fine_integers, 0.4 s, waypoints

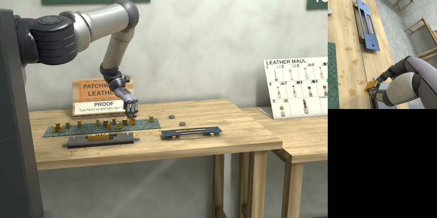R 431 -340 68, 1 0 -100, -78 -62 -1, 4, tips 13 27 104, 14 51 105, 6 38 53, -8 36 47. Base. Camera -750 -312 435, 95 -12 -28, -14 -99 -3
43132,-33998,6819,-28239,13593,-77,447,1263,2708,10422,1353,5059,10541,569,3771,5271,-817,3556,4703,0,0,0

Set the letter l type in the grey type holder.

35889,-26664,6720,-22691,21669,39,0,1366,3850,10131,1501,3865,10151,569,3772,5260,-815,3560,4695,0,0,0
